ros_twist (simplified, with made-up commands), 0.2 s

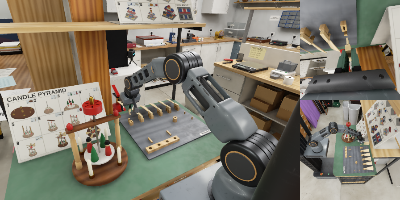R 696 97 132, 39 4 -92, -10 100 0, 11. Base. Camera -103 389 622, 78 -42 -47, -47 -88 2

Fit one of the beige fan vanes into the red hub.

twist: {linear: {x: -0.007, y: 0.008, z: 0.085}, angular: {x: 0.00, y: 0.00, z: 0.00}}
gripper: {position: 0.000}
cmd_vel: {linear: {x: 0.000, y: 0.000}, angular: {z: 0.00}}
